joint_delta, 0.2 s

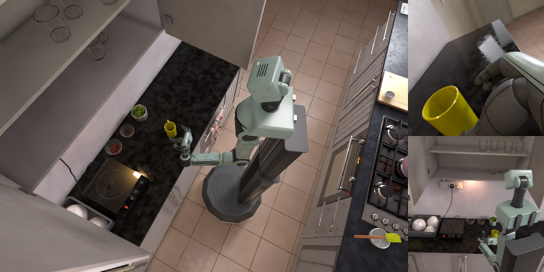R joints -7 -9 96 -67 -83 161, 488 -183 95, 71 -50 -50, -58 -82 0, 102, tips 19 -3 149, 27 118 150, 5 118 150, -16 118 146. Torso joints 830. Camera 224 496 1577, 5 -42 -91, -99 -12 0

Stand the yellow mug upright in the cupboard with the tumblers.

R540539441498544502492t500505500i500497500m500497500r500497500
